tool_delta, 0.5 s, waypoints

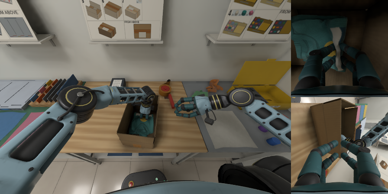R 156 392 261, -81 57 14, -57 -82 10, 5, tips 19 -10 131, 19 11 131, -19 11 131, -19 -10 131. L -6 595 348, -7 100 0, 17 1 98, 1, tips 19 6 131, 19 -11 132, -19 -11 132, -19 7 131. Base. Head -9 49. Camera 644, 0 75 66, 100 0 0

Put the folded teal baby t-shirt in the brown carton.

R500500500500500500499i500500500m500500500r500500500 L499504515500500500499t499473483i500541470m500539472r500464472 B500500500
